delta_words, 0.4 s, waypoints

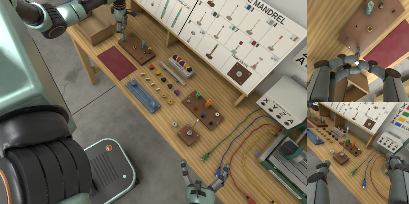R 208 732 116, 34 36 87, 90 -39 -19, 126, tips 0 -75 146, 12 74 147, -12 74 147. L -132 815 823, -3 100 3, -17 2 -99, 0, tips 0 8 130, 12 -11 132, -12 1 128. Base. Camera 927, 4 90 44, 100 -4 0

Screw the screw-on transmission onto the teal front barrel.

R right 0 tipaway 0 L down 6 away 1 cw 5t500487491i500519488m500506496 B500500500
